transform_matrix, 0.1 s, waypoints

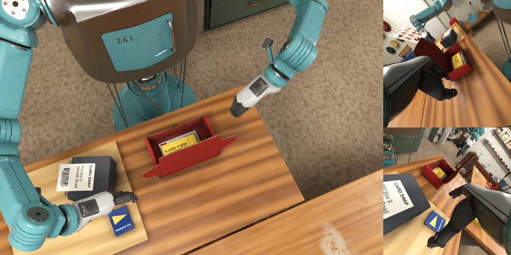R 533 -236 113, -1 0 -100, -6 100 0, 96, tips 16 -22 117, 21 115 120, 5 117 119. L 413 201 131, 2 -9 -100, -26 96 -9, 18, tips 15 -24 124, 15 -70 125, 6 -44 74. Base. Camera 705 -64 930, -34 13 -93, 37 93 -1
right matrix: -0.998 -0.062 -0.005 0.533 -0.062 0.998 0.001 -0.236 0.005 0.002 -1.000 0.113; gripper: 0.096; thumb: 0.016 -0.022 0.117; index: 0.021 0.115 0.120; middle: 0.005 0.117 0.119
left matrix: -0.965 -0.261 0.024 0.413 -0.262 0.961 -0.085 0.201 0.000 -0.089 -0.996 0.131; gripper: 0.018; thumb: 0.015 -0.024 0.124; index: 0.015 -0.070 0.125; middle: 0.006 -0.044 0.074
base: 0.000 0.000 0.000

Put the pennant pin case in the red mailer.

right matrix: -0.998 -0.065 0.004 0.551 -0.065 0.998 -0.007 -0.231 -0.003 -0.007 -1.000 0.112; thumb: 0.015 -0.023 0.116; index: 0.021 0.119 0.117
left matrix: -0.968 -0.252 0.021 0.413 -0.253 0.964 -0.080 0.201 0.000 -0.083 -0.997 0.131; middle: 0.006 -0.044 0.075
base: -0.001 0.001 0.000
